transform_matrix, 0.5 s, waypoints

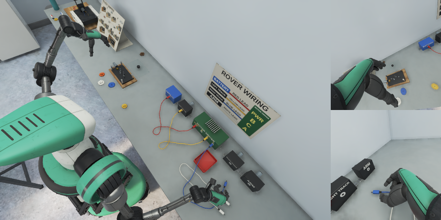R 430 -648 864, 71 -2 -70, -3 -100 0, 14, tips 14 27 125, 15 67 125, 7 43 74, -10 40 66, -22 39 60. L 476 358 1234, 0 0 -100, -100 0 0, 96, tips 15 12 123, 21 -106 124, 4 -106 125, -13 -107 122, -28 -104 102. Base. Camera 116 -448 1911, 40 32 -86, 66 -75 3
right matrix: 0.702 -0.034 0.711 0.430 -0.026 -0.999 -0.022 -0.648 0.711 -0.003 -0.703 0.864; gripper: 0.014; thumb: 0.014 0.027 0.125; index: 0.015 0.067 0.125; middle: 0.007 0.043 0.074; ring: -0.010 0.040 0.066; little: -0.022 0.039 0.060
left matrix: 0.000 -1.000 0.000 0.476 -1.000 0.000 -0.003 0.358 0.003 0.000 -1.000 1.234; gripper: 0.096; thumb: 0.015 0.012 0.123; index: 0.021 -0.106 0.124; middle: 0.004 -0.106 0.125; ring: -0.013 -0.107 0.122; little: -0.028 -0.104 0.102
base: 0.000 0.000 0.000

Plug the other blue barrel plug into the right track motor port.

right matrix: 0.703 -0.021 0.711 0.422 -0.016 -1.000 -0.014 -0.658 0.711 -0.001 -0.704 0.855; gripper: 0.013; thumb: 0.015 0.027 0.125; middle: 0.006 0.043 0.074
left matrix: 0.000 -1.000 -0.001 0.476 -1.000 0.000 -0.003 0.359 0.003 0.001 -1.000 1.234
